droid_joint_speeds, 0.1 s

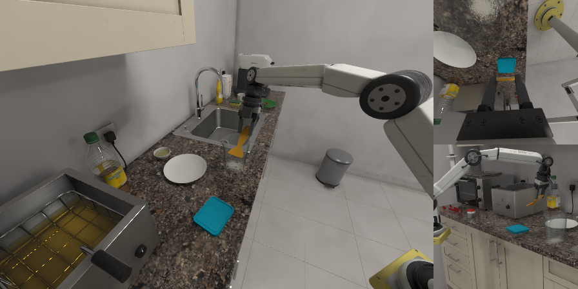R joints -11 45 56 16 89 58, 647 154 240, -20 24 -95, -76 -65 0, 32. Camera 192 448 554, 76 -30 -58, -37 -93 0

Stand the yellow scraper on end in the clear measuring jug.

[-0.16, 0.57, -1.08, -0.48, 0.32, -0.16, 0.61]
